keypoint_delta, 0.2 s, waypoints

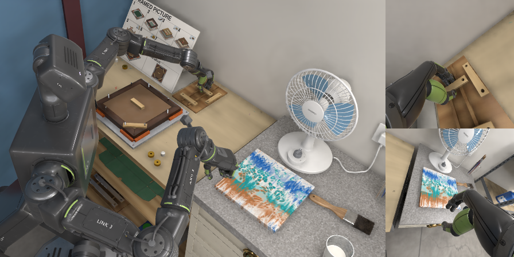R 156 964 792, 0 100 0, 94 0 34, 33, tips 15 23 124, 23 71 125, 6 71 125, -10 40 66, -21 39 60. L 148 1166 1450, 0 100 0, -70 0 -71, 14, tips 15 -32 124, 24 -61 126, 6 -61 125, -9 -41 57, -21 -41 52. Base. Camera 1191, 6 70 71, 100 -8 0

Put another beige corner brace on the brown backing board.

R500500500495500498504500501t500499500i500501500m500501500r500500500l499500500 L500496500510500511491500491t502485495i499507498m500507497r499499499l500500500 B500500500
